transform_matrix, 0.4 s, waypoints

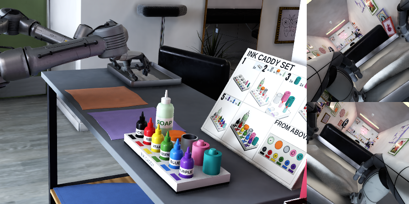R 792 -13 40, 42 -6 -91, 90 -14 42, 30, tips 15 28 134, 26 74 135, 7 74 135, -11 43 71. L 829 175 40, 41 -10 -91, -88 23 -42, 31, tips 15 -27 134, 25 -74 135, 7 -74 135, -11 -43 71. Base. Camera -294 -1547 525, 58 76 -31, 81 -59 6
right matrix: 0.147 0.897 0.418 0.792 0.989 -0.135 -0.059 -0.013 0.004 0.422 -0.907 0.040; gripper: 0.030; thumb: 0.015 0.028 0.134; index: 0.026 0.074 0.135; middle: 0.007 0.074 0.135; ring: -0.011 0.043 0.071
left matrix: -0.254 -0.878 0.405 0.829 -0.967 0.232 -0.103 0.175 -0.004 -0.418 -0.908 0.040; gripper: 0.031; thumb: 0.015 -0.027 0.134; index: 0.025 -0.074 0.135; middle: 0.007 -0.074 0.135; ring: -0.011 -0.043 0.071
base: 0.000 0.000 0.000

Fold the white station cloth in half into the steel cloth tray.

right matrix: 0.152 0.919 0.363 0.757 0.988 -0.142 -0.054 -0.007 0.002 0.367 -0.930 0.075; thumb: 0.015 0.027 0.134; index: 0.025 0.074 0.136
left matrix: -0.258 -0.899 0.354 0.795 -0.966 0.241 -0.092 0.182 -0.002 -0.365 -0.931 0.074; gripper: 0.030; thumb: 0.015 -0.026 0.134; middle: 0.007 -0.075 0.135
